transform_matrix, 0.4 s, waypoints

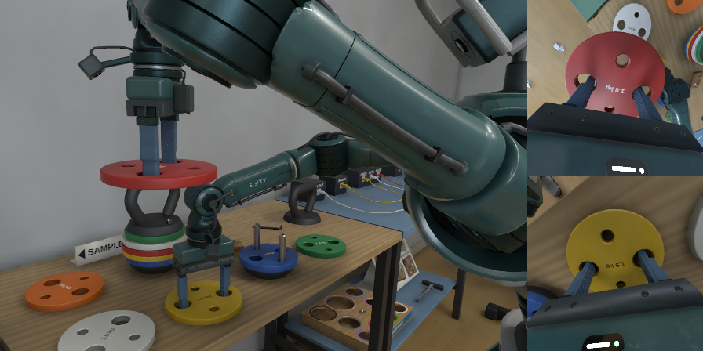R 517 77 13, 0 0 -100, 49 87 0, 78. L 463 252 313, 0 -1 -100, 42 -91 1, 68. Base. Camera 93 659 412, 45 -87 -20, -89 -46 3
right matrix: -0.870 0.494 0.000 0.517 0.494 0.870 -0.004 0.077 -0.002 -0.004 -1.000 0.013; gripper: 0.078
left matrix: 0.909 0.416 0.004 0.463 0.416 -0.909 -0.008 0.252 0.000 0.009 -1.000 0.313; gripper: 0.068
base: 0.000 0.000 0.000

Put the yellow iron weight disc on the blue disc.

right matrix: -0.871 0.492 0.003 0.516 0.492 0.871 0.001 0.076 -0.002 0.002 -1.000 0.014; gripper: 0.055
left matrix: 0.910 0.414 0.006 0.462 0.414 -0.910 -0.006 0.251 0.003 0.009 -1.000 0.319; gripper: 0.059
